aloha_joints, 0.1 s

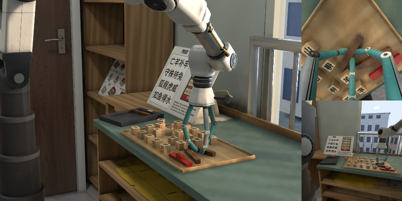R joints 88 62 -123 86 -89 55 14, 476 -387 797, 0 0 -100, -99 -17 0, 18, tips 0 -17 199, 12 8 199, -11 8 199. Torso joints 435. Base. Camera -399 -1488 1267, 52 83 -22, 85 -53 0
[1.535, 1.087, -2.155, 1.504, -1.552, 0.951, 0.246, 0.10, 0.000, -0.017, 0.199, 0.012, 0.008, 0.199, -0.011, 0.008, 0.199, 0.435, 0.000, 0.000, 0.000]

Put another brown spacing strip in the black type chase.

[1.535, 1.087, -2.155, 1.504, -1.552, 0.952, 0.246, 0.02, 0.000, -0.012, 0.198, 0.010, 0.004, 0.198, -0.011, 0.004, 0.198, 0.435, 0.000, 0.000, 0.000]
